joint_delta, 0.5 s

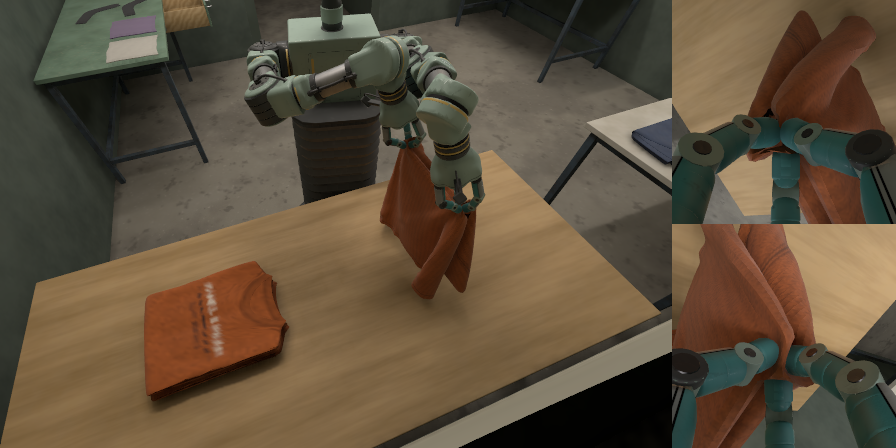R joints 101 -1 -68 75 -113 114 119, 455 148 368, -9 36 -93, -24 90 37, 4, tips 0 -12 145, 2 4 146, -13 3 143. L joints 111 -4 -125 12 -115 125 -107, 681 206 369, 12 33 -94, 31 -91 -28, 3, tips 0 6 145, 6 -6 147, -12 -6 143. Torso joints 371. Base. Camera 1098 -90 893, -61 4 -79, 10 99 -2

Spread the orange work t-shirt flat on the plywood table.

R499504501503501500499522t500525484i469479467m528488479 L497493497487498503493526t500475481i466522467m527514479 B477581502
